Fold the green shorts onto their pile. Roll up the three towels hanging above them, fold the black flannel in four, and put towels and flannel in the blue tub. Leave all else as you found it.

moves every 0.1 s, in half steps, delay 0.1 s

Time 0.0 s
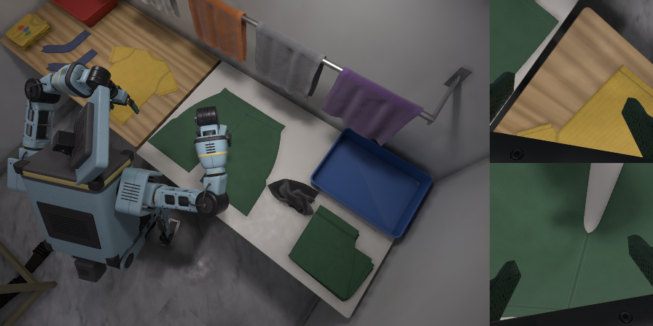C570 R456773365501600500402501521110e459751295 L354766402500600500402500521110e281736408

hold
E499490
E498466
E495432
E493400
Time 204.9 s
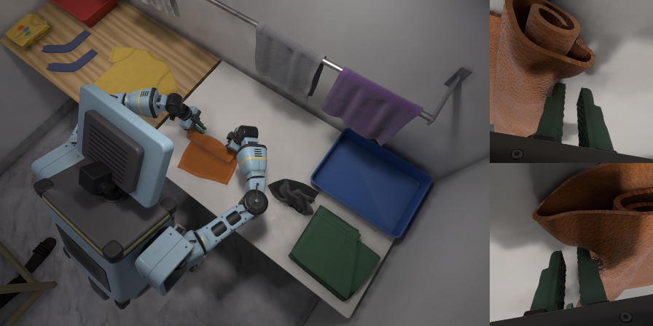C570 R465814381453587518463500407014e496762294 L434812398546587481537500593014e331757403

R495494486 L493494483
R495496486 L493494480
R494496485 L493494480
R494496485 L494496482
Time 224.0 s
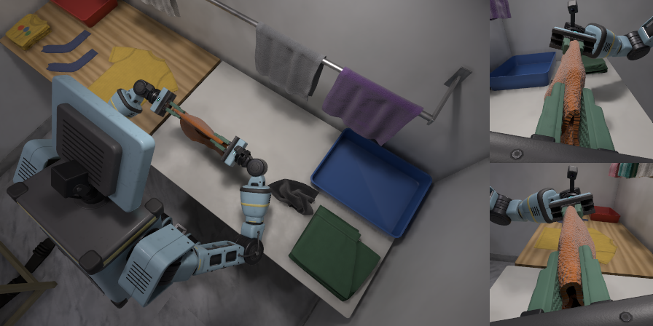C570 R456753362420500560556463574017e489776257 L423753387580500440444536425015e316775380

R504500499531500478500 L497500502531500478500
R503500498531500478500 L498500504531500478500
R503500498531500478500 L500500503531502478505
R504500499531500478505 L498500501531502478500
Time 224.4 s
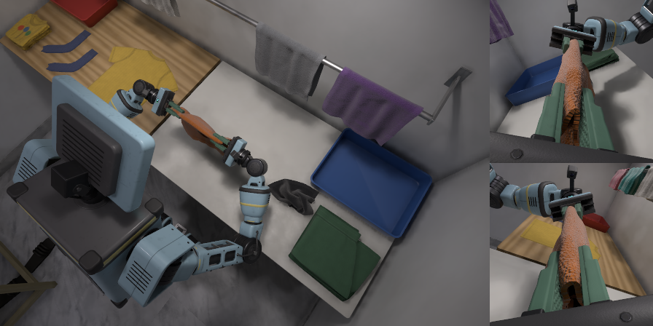C570 R456753362420500560548440564016e488778257 L423753387580500441453560436015e317777379

R504500499531500478500 L497498502531500478500
R503502498529500479500 L497498502531500478500
R503502498530500480500 L497500502531500478500
R505500496532500479500 L498500504531500478500
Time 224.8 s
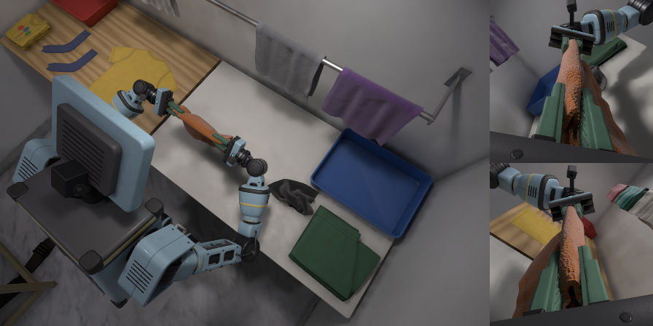C570 R456753362420500560536421549015e486779258 L422753387580500440464580451015e319778377

R506500498531500478500 L498500504531502478500
R504500499529500479505 L497500502527502480500
R504500499518500487500 L497500502518500487500
hold
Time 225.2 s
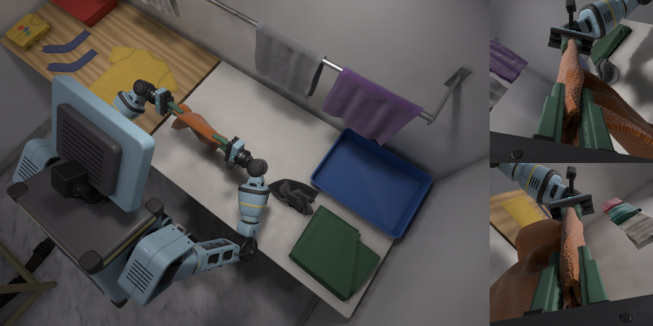C570 R456753362420500560523407530015e484781259 L422753387580500440477593470015e321780376

hold
R505502496502500499500
hold
hold
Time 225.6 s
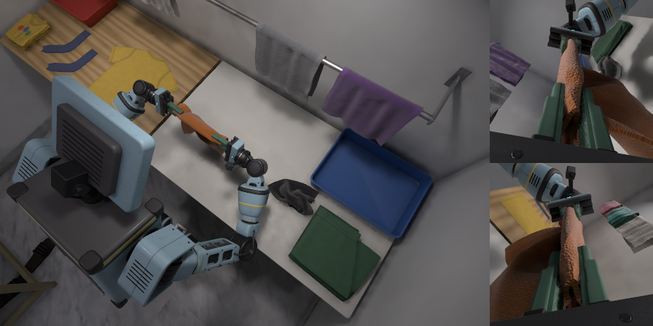C570 R456753362420500560521406528015e483781259 L422753387580500440479594473015e321780376

R504500499
hold
R504500499510500493500 L498498504510500490500
R505500496531500478500 L498498504532500476500
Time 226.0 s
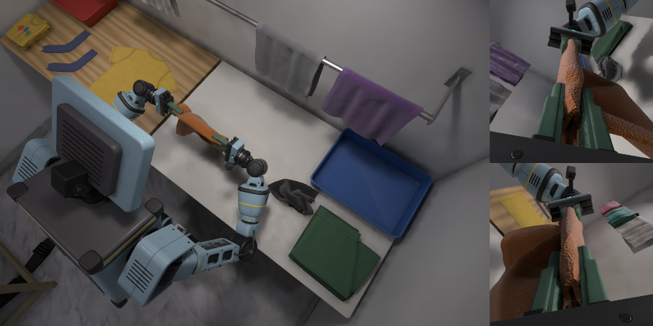C570 R456753362420500560520406527015e483781259 L422753387580500440480594473015e321780375

R505502496547500466500 L497500502547502466500
R504502499553500461500 L497500502553502461500
R504502499555502460500 L498500504553500461500
R504500499555502460500 L498500504553500461500
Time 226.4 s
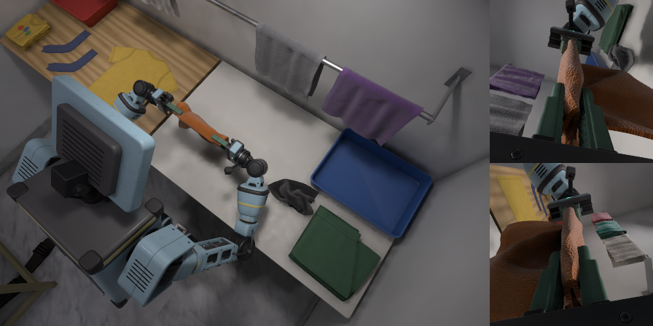C570 R456753362420500560500400499015e481783260 L422753387580500440501600501014e323782374

R503500498555500460500 L497500502555500460505
R506500498553500461500 L497500502556502461500
R504502499553500461500 L498500501554502463500
R504502499555500460505 L498498504553500461505
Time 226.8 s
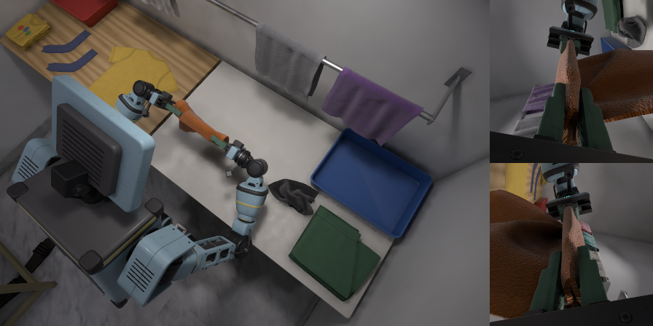C570 R456753362420500560472412461014e478785262 L422753387580500440529588539013e326784372

R503502498544502465500 L497500502544500468500
R503500498523502481500 L498500501524500482500
hold
hold
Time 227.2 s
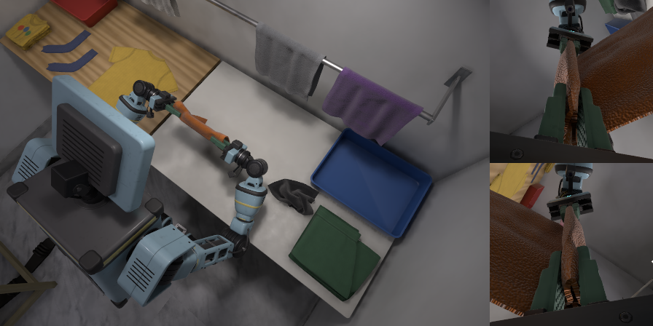C570 R456753362420500560454435439014e476786263 L422753387580500440545565561012e328785370

hold
hold
hold
hold
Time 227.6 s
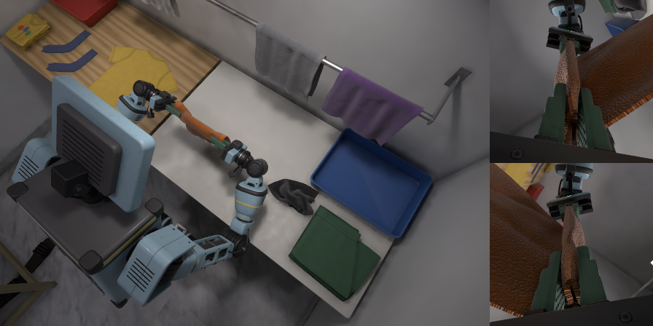C570 R456753362420500560454436439014e476786263 L422753387580500441546565561012e328785370

hold
hold
hold
hold
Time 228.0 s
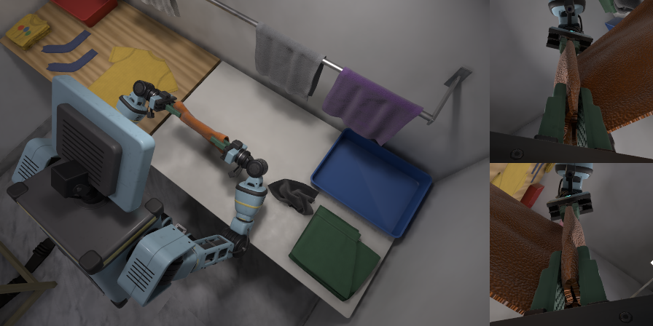C570 R456753362420500560454436439014e476786263 L422753387580500441546565561012e328785370

hold
hold
hold
hold
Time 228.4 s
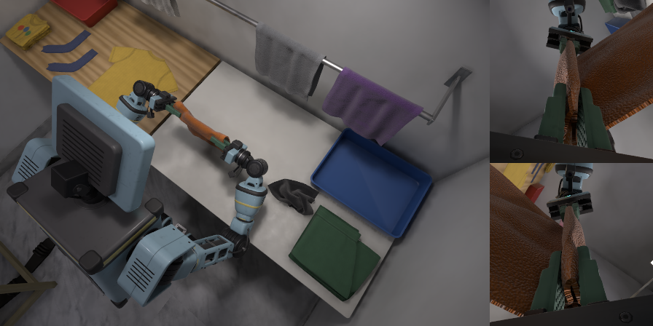C570 R456753362420500560454436439014e476786263 L422753387580500441546565561012e328785370

hold
hold
hold
hold
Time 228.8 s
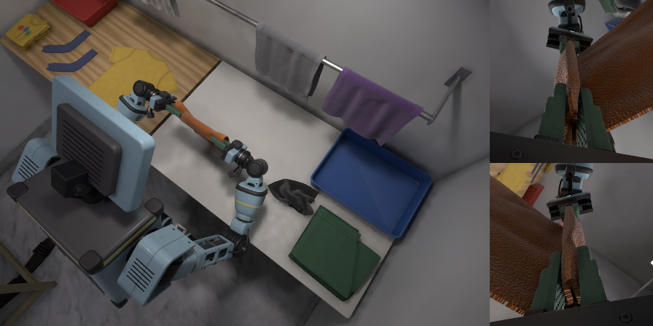C570 R456753362420500560454436439014e476786263 L422753387580500441546565561012e328785370

hold
hold
hold
hold
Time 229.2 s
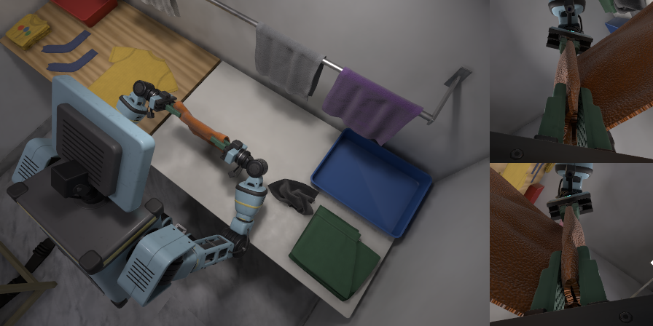C570 R456753362420500560454436439014e476786263 L422753387580500441546565561012e328785370

hold
hold
hold
hold
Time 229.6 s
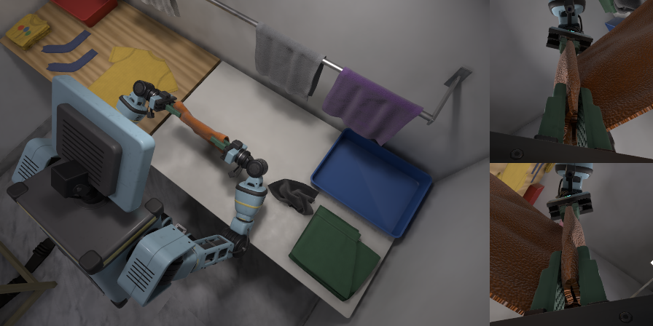C570 R456753362420500560454436439014e476786263 L422753387580500441546565561012e328785370

hold
hold
hold
hold
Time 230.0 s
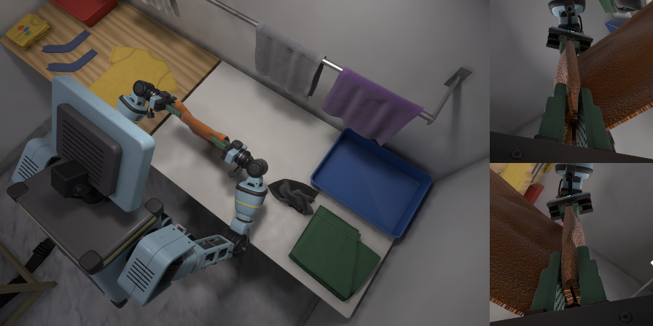C570 R456753362420500560454436439014e476786263 L422753387580500441546565561012e328785370

hold
hold
hold
R504500499524500482500 L497500502525500484500
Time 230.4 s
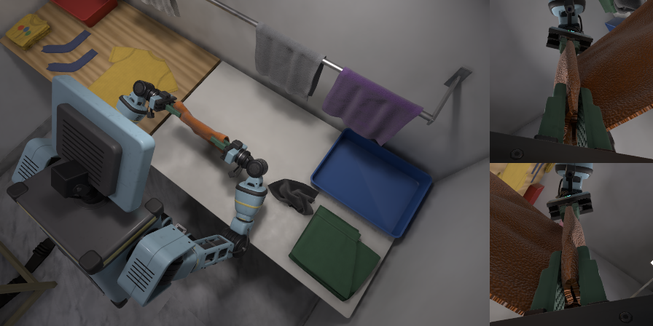C570 R456753362420500560454436439014e476786263 L422753387580500441546565561012e328785370

R504500499547500466500 L497500502550500466500
R504502499557500459500 L500500503558502458500
R504502499558500458500 L500498503558502458505
R504500499558502458500 L498498501559500459500
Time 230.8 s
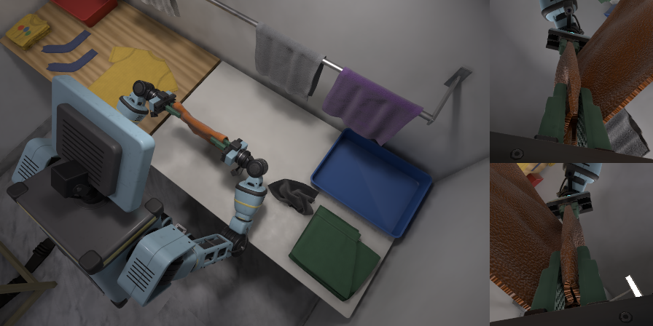C570 R456753362420500560444464425013e475787264 L422753387580500440556536575012e330786369

R502500499558502458505 L498500501559500459500
R502500499558500458500 L497500502558500458500
R504500499558500458500 L498500504558500458500
R504500499558500458500 L500500503558500458500
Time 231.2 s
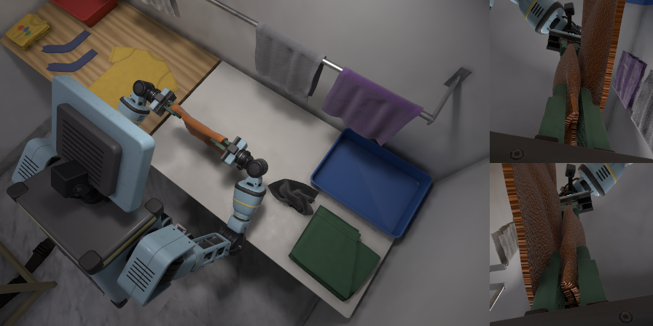C570 R456753362420500560442522422013e472788266 L422753387580500440558478578011e334787367

R503500498558500458500 L498500501561500458500
R503500498558502458500 L498498501559500459500
R502500499559502459500 L498498501557500459500
R503502500558500460500 L498500501557502459500
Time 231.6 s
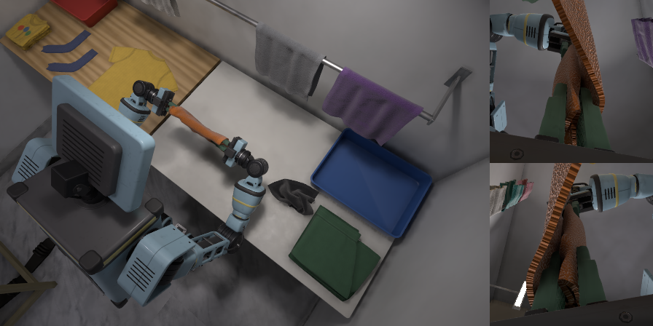C570 R456753362420500560456568441013e470789267 L422753387580500441544432559011e336788365

R503502500557500459500 L498500501558502458500
R504500499557502459500 L500498503558500458500
R503500498557502459500 L500500503557500459500
R502500499557500459500 L498500501558500460500
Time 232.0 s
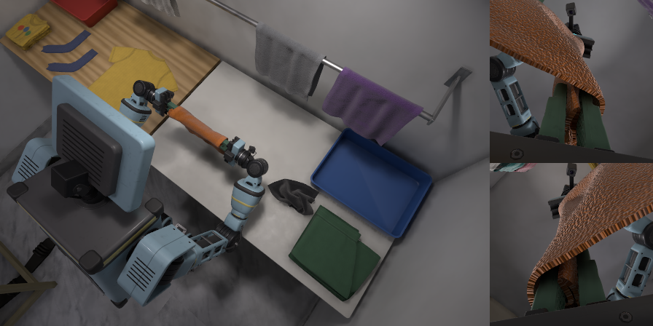C570 R457753362420500560478593470013e468789268 L422753387580500440522407530011e338789365

R502500499557500459500 L498498501557500459500
R503500500557500459500 L498498501557500459505
R502500499553500461505 L498500501553500461500
R502500499536500474500 L498500501536500474500
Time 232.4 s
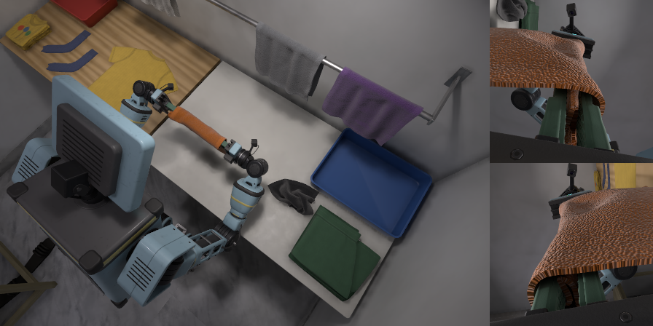C570 R456753362420500560511598515012e467789270 L422753387580500440489402485011e340789363

hold
hold
hold
hold
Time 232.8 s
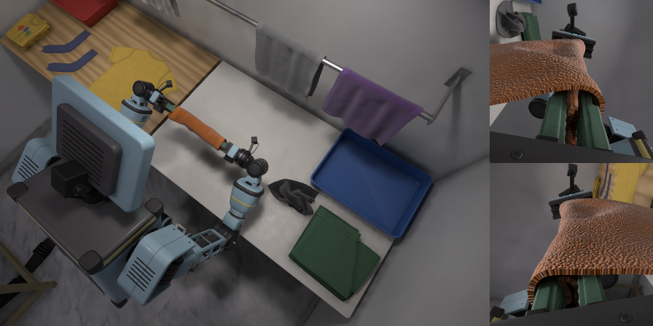C570 R456753362420500560519595524012e466790270 L422753387580500440482405476011e340789363

hold
hold
hold
hold
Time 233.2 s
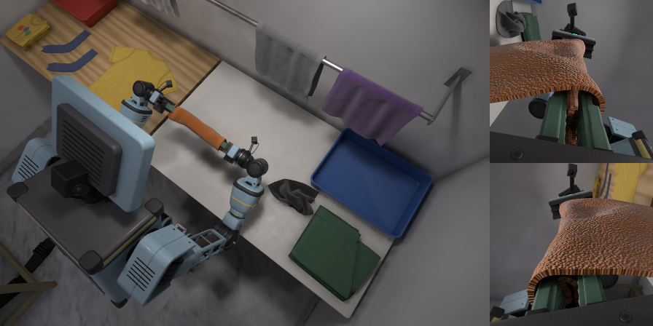C570 R456753362420500560519595524012e466790270 L422753387580500440482405476011e340789363

hold
hold
hold
hold
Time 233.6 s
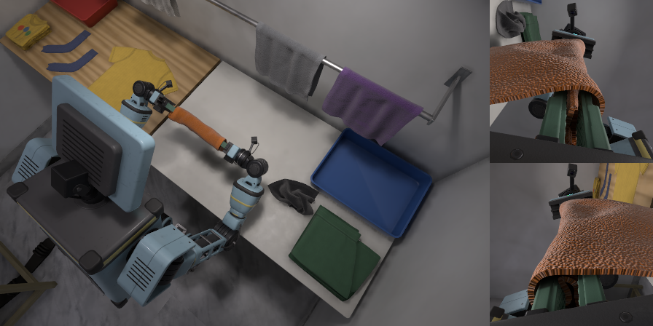C570 R456753362420500560519595524012e466790270 L422753387580500440482405476011e340789363

hold
hold
hold
hold
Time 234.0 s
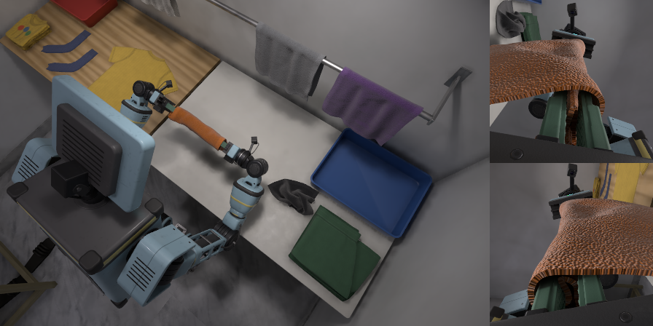C570 R456753362420500560519595524012e466790270 L422753387580500440482405476011e340789363

hold
hold
R497514490498500501500 L494512492498500501500
R491528481497500502500 L488528484497500502500
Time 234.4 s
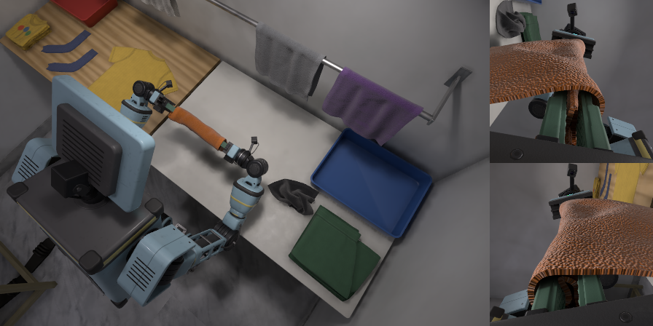C570 R456753362420500560519595524012e466790270 L422753387580500440482405476011e340789363

R486534478496500505500 L483534480495500504500
R485534476496500505500 L483532480495500504500
R486536478495500504500 L483534480495500504500
R486536478495500504500 L483536480495500504500
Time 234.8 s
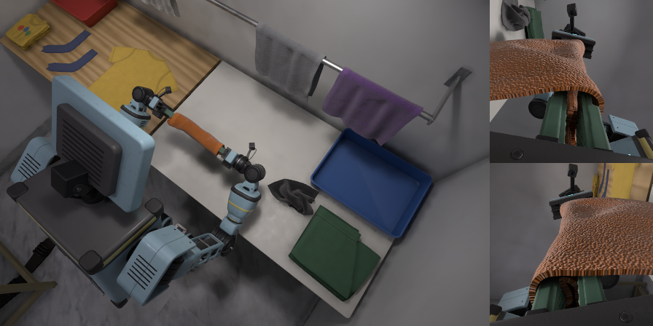C570 R453760357420500560515597521012e462794263 L419760383580500441485403479011e335794356

R486534478495500504500 L483534480495500504500
R488534477495500504500 L483534480495502504500
R492538486491500501500 L491536487495502506500
R498542494488500501500 L496540498495500511500
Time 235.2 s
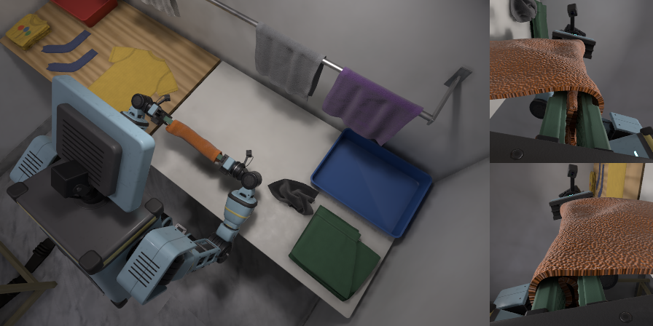C570 R450767354420500560513598517012e459796258 L416767379580500440487402483011e332796352

R502542499488500501500 L498542501497500512500
R503542500487500499500 L500542503497500512500
R509540509488500497500 L505540511499498513500
R516538518486500495500 L514536519501498514500
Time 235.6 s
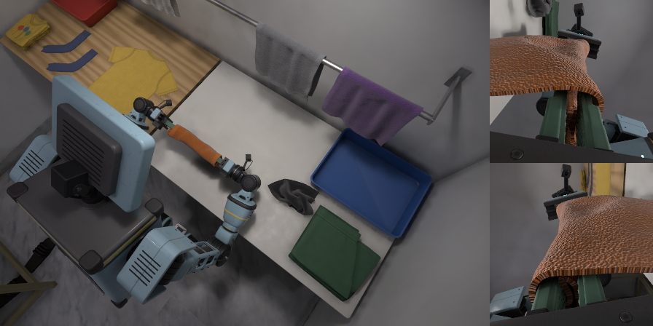C570 R450775353420505560513599509012e458797256 L416775379580504440495401486011e330797351

R519538523485502493500 L518534524502500516500
R518538524485502493500 L517536527502500516500
R517536523485502493500 L516536525503498515500
R517536523485500493500 L518536524503498515500
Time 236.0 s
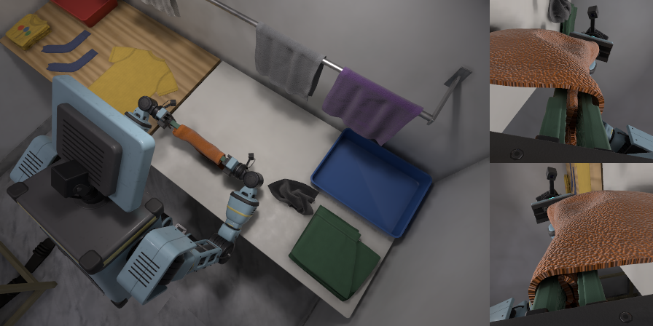C570 R454784358421514560517599499012e462795259 L419784384579514441506401484011e332794356

R518536524484500492500 L518536524502498516500
R519536526484502492500 L518536524502498516500
R519534526485504493500 L520534527503496518500
R520532527485506493500 L521532529502494516500
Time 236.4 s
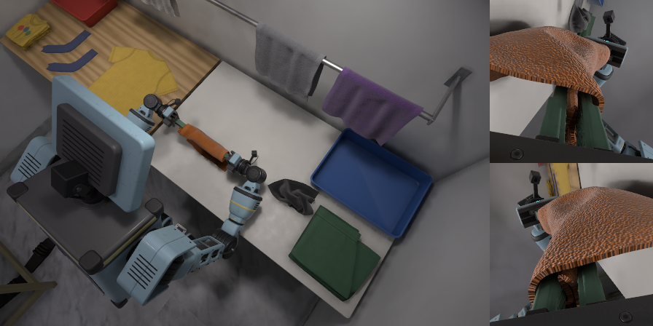C570 R457791363422524558521597488012e465792264 L423791389578524442517403483011e335792360

R520532530485506493500 L521530529502494516500
R521532532485506493500 L521530529502494516500
R522530531485506493500 L522530531502494516500
R521530529485506493500 L522530531502494516500
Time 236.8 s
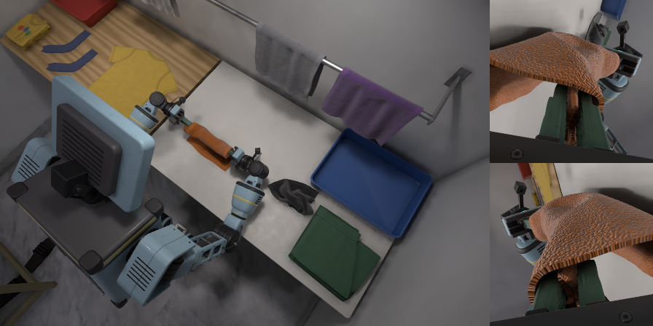C570 R461797369426532559524595479012e467790268 L428797394577532445527405483011e338789364

R521530529485506493500 L521530529502492516500
R521530529485506493500 L521530529503492518500
R520530530484506492500 L521530529502494516500
R520530530484506492500 L520528530503494515500
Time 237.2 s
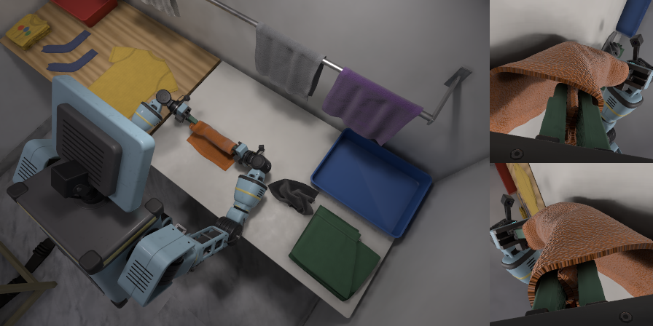C570 R466804375429541558527591468012e470786275 L433804400576541449538409483011e342785368

R521530529485508493500 L520530530502494516500
R519528526487506492500 L520528527502494516500
R513518515492504496500 L512518516503496510500
R506506505496502498500
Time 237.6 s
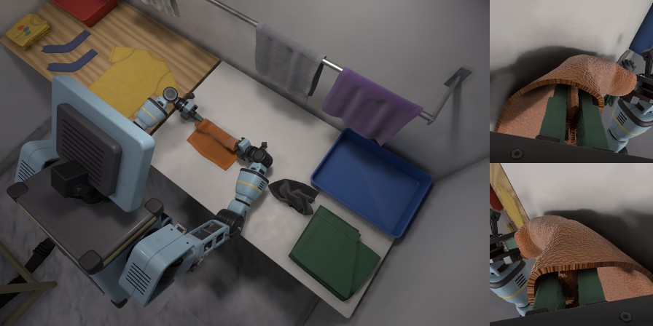C570 R470810382434550556529586458012e471781282 L437810406573550453548414484011e349780373

L498500501
hold
hold
hold
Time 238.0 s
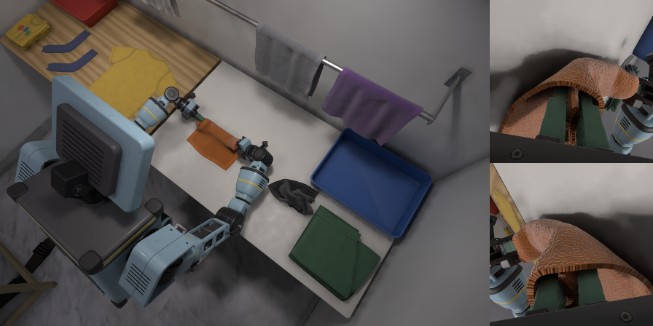C570 R471811382435551556530585456012e471780283 L438811407572551454550415484011e349780373

R500502500500500500508 L500502500500500500510
R500502500500500500510
R500504500500500500508 L500502500
L498502501
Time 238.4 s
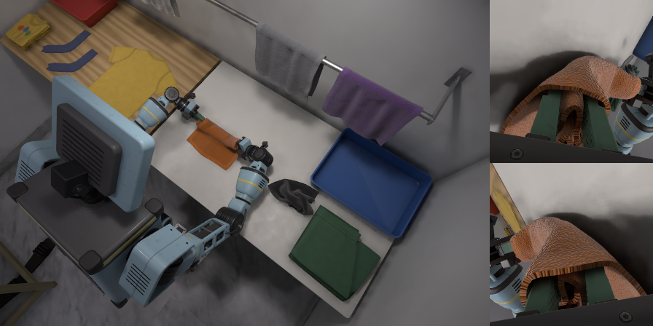C570 R471811382435551556529585456021e471780283 L438811407572551454550415484021e349780373

R506498495 L494500505
R512494489 L487496509
R515494487 L483492510
R515494487 L483492510
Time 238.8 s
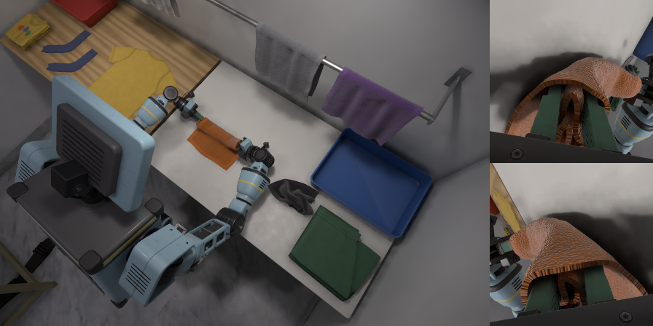C570 R473811381435551556530585457021e472780282 L436811409572551454550415484021e348779373

R515494487 L483494510
R515494487 L483494510
R516494488 L483494510
R516492488 L483494510
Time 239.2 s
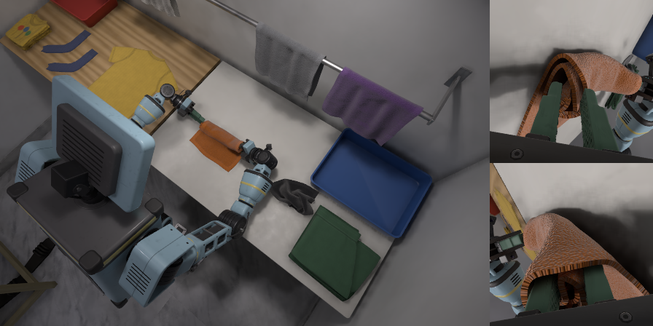C570 R476810378435551556529585456021e474780280 L432809411572551454550415484021e346779374

R518492487 L484492512
R517494485 L484492512
R517494485 L481492511
R517492485 L481492511
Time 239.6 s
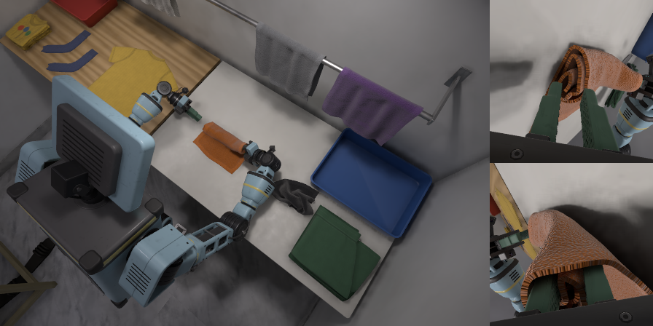C570 R480808375435551556530585456021e476780278 L429808413572551454550415484021e344779376

R517490485 L481492511
R517492485 L481492511
R518492487 L481492511
R518494487 L483492510
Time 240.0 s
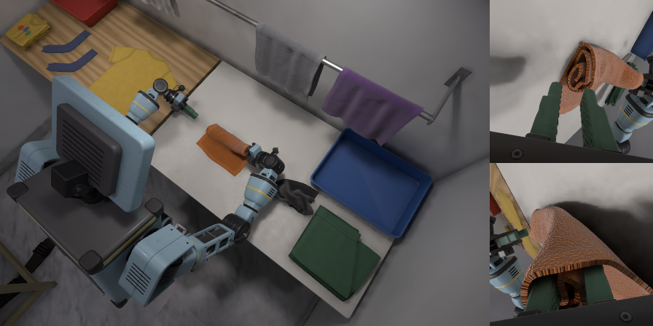C570 R483806372435551556529585456021e478780276 L424806416572551454550415484021e342778377

R511496492 L490496507
L497500502
hold
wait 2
L502494499475480520508
